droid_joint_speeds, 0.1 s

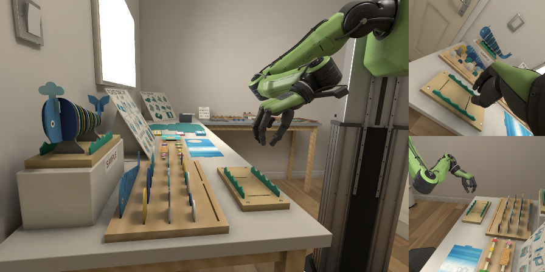R joints -22 51 135 -109 85, 308 -419 138, -7 -20 -98, 43 -89 15, 15, tips 13 32 124, 21 62 125, 4 62 125, -10 40 66. Torso joints 759. Base. Camera 904 -457 250, -96 -22 -18, -23 97 3

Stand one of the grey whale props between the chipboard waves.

[0.37, -0.03, -0.63, 0.50, -0.16, 0.85, 0.000, 0.000, 0.000, 0.000, 0.000, 0.000, 0.000, 0.000, 0.000, 0.000, 0.000, 0.000, 0.000, 0.000, 0.000, 0.00]
